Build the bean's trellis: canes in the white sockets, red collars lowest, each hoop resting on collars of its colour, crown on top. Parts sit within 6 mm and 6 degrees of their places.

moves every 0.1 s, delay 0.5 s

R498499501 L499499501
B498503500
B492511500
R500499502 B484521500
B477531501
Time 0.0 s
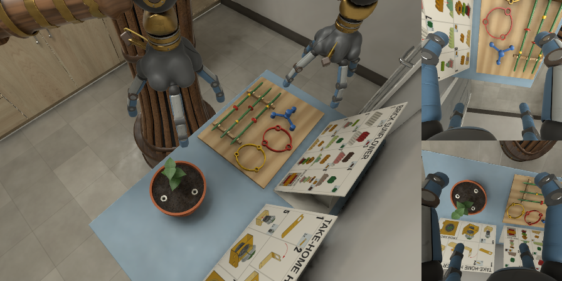C560 R479615343500600500598500520195t500390679i609500679m500609679r391500679e375558341 L587640390500600500402500480196t500610679i610500679m500390679r390500679e605611484

B471539501
B466545501
B463549501
B463550501
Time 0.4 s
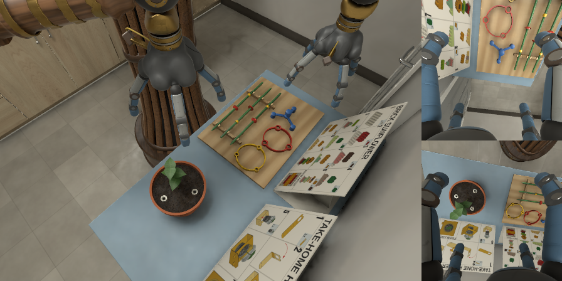C560 R481615346500600501598500520195t500390679i609500679m500609679r391500679e379558345 L590640393500600500402500480196t500610679i610500679m500390679r390500679e609611488

B464549500
B466546501
B470541501
B475534501
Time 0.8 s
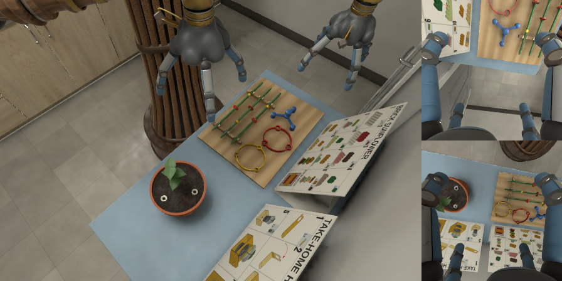C560 R499615365500600500598500520195t500390679i609500679m500609679r391500679e396558363 L608640413500600500402500480196t500610679i610500679m500390679r390500679e625611507

B481525500
B489514500
B496505500
hold
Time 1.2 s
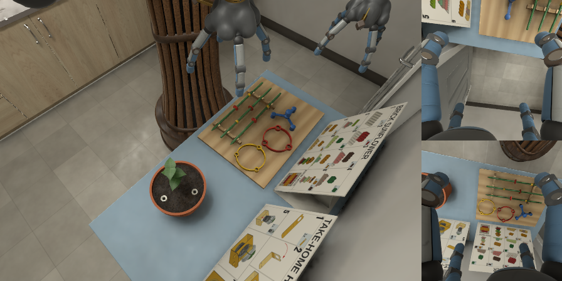C560 R516615384500600500598500520195t500390679i609500679m500609679r391500679e412558381 L625640432500600500402500480196t500610679i610500679m500390679r390500679e642611525

hold
hold
hold
hold
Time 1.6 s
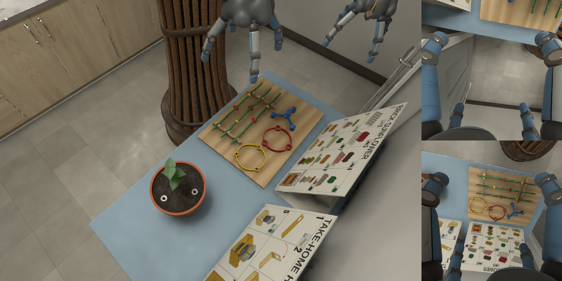C560 R522615391499600500598501520195t500390679i609500679m500609679r391500679e418558388 L631640439500600500402499480196t500610679i610500679m500390679r390500679e648611532

hold
hold
hold
hold
